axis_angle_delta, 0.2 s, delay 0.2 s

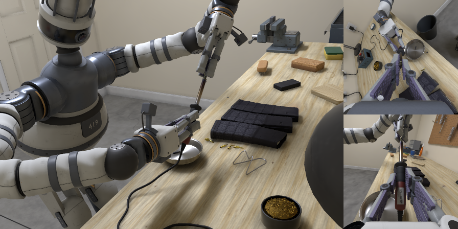R 477 -71 115, 10 99 -8, 98 -9 16, 20. L 471 46 204, 3 -76 -65, -68 46 -57, 5. Camera 853 -731 499, -48 76 -43, 86 50 -9

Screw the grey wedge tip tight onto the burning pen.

right position: 0.1 0.1 0.0; rotation: -0.04 0.78 0.62 5.3; gripper: 0.0
left position: -0.1 0.2 -0.4; rotation: 0.03 -0.76 -0.65 49.8; gripper: 0.0
